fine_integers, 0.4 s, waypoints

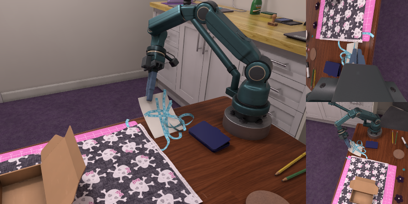R 269 -184 832, 41 51 -76, 7 -84 -53, 2. Camera 595 476 1220, -40 -78 -48, -89 45 2
26928,-18364,83178,-25148,744,-5675,159

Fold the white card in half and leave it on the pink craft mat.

26792,-16298,89139,-27300,-39,-6389,0
